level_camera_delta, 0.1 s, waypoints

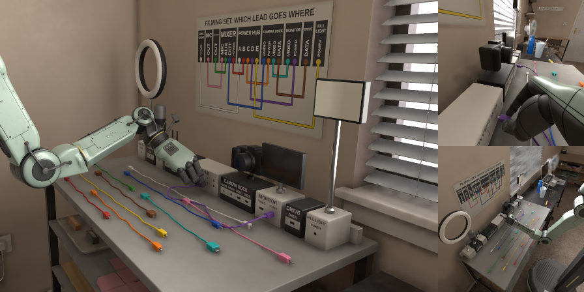R -55 374 1162, 44 85 28, 54 0 -84, 1, tips 20 42 149, 22 69 151, 8 54 77, -14 52 68. Base. Camera 1217, 1 22 98, 100 -3 0

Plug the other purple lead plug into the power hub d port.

R503500503500501500499t501509497i501491497m500500499r500500500
